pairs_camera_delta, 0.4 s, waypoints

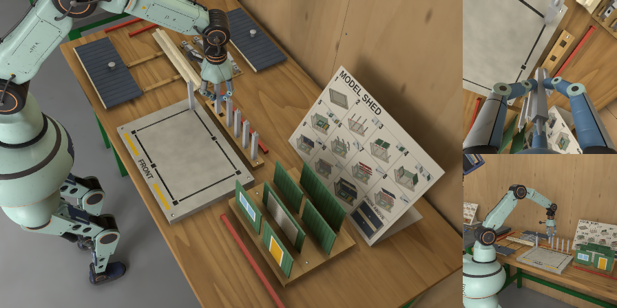R -41 -177 1452, 0 59 81, 86 -41 30, 12, tips 0 -13 145, 12 7 146, -12 7 146. Base. Camera 1218, 0 -59 -81

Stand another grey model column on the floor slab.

position x=-11 y=+64 z=+0 rotation rx=-0.1 ry=-0.1 rz=+0.0 grip=-12 thumb thumb_x=+0 thumb_y=+8 thumb_z=-4 index index_x=-13 index_y=-7 index_z=-7 middle middle_x=+13 middle_y=-7 middle_z=-7
